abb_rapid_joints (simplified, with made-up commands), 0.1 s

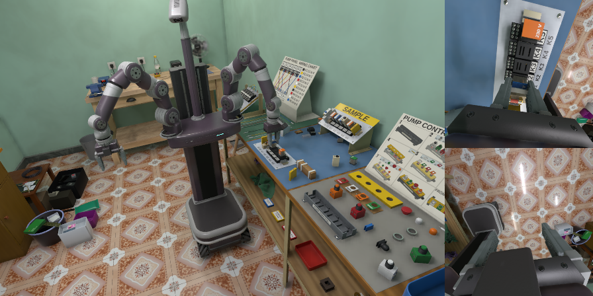R joints 60 9 24 102 0 45 -60, 241 -497 140, 0 0 -100, 0 -100 0, 94. L joints 31 4 33 120 0 24 149, 297 329 69, 0 0 -100, -1 -100 0, 32. Torso joints 638. Base. Camera 1386 -256 776, -83 22 -51, 31 94 -10
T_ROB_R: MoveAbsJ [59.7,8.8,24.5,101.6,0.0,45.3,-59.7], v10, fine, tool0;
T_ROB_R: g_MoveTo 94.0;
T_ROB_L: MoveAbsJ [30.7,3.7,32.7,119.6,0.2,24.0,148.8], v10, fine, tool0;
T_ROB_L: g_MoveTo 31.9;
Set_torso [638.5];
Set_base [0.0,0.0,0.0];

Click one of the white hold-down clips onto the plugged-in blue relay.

T_ROB_R: MoveAbsJ [59.6,8.7,24.4,101.6,-0.1,45.3,-59.5], v10, fine, tool0;
T_ROB_L: MoveAbsJ [30.7,5.0,33.9,119.2,0.3,21.7,148.7], v60, fine, tool0;
T_ROB_L: g_MoveTo 0.3;
Set_base [-0.2,0.0,0.0];
